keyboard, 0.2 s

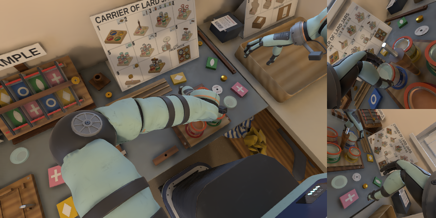R 358 446 406, 0 100 0, -91 0 41, 68, tips 12 -1 105, 18 79 106, 3 79 105. L 113 559 281, -2 100 -1, 19 0 -98, 52, tips 13 -7 105, 18 -70 105, 3 -72 106. Base. Camera 656, 5 91 41, 100 -6 0

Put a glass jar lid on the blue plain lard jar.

L> r1 s1 z3 thumb 0 13 1 index 1 -10 1 middle 0 -7 0
